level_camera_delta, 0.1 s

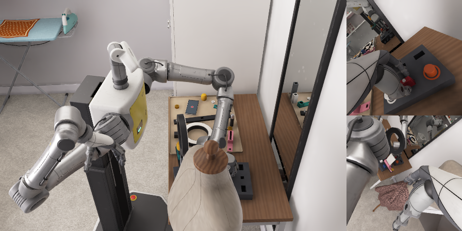R -281 945 844, -8 97 -21, 88 17 45, 104, tips 9 -10 133, 25 112 135, 7 113 135, -11 113 131. L 226 1442 1197, 2 100 0, -100 2 3, 25, tips 15 -30 134, 26 -71 136, 8 -71 135, -11 -44 68. Base. Camera 1515, -2 65 76, 100 4 0

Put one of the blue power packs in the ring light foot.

R500500500t500500500i500500500m500500500r500500500 L499487501500497500499t500500500i500500500m499500500r500500503 B500500500
